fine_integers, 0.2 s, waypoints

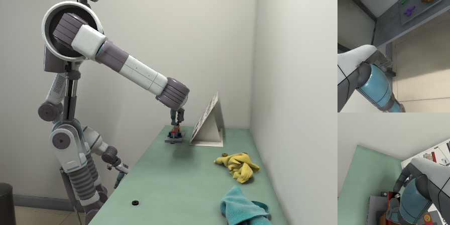R 548 286 847, -1 3 -100, 68 73 2, 8, tips 25 37 133, 27 76 135, 9 55 79. L 217 303 445, -6 16 -99, -100 -1 6, 119, tips 22 14 152, 30 -130 154, 6 -130 154. Camera 182 -1447 1281, 17 97 -20, 98 -18 0
54759,28559,84738,-11346,-29043,-421,817,2458,3717,13288,2717,7620,13481,866,5527,7923,21650,30340,44472,-21761,21585,2408,11900,2154,1359,15193,2990,-12967,15357,580,-13020,15446

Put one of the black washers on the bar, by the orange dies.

54779,28557,86088,-11339,-29045,-436,1482,2457,3159,13286,2667,8228,13479,867,5478,8119,21667,30359,44483,-21761,21582,2404,11900,2156,1353,15195,2991,-12966,15358,582,-13018,15446
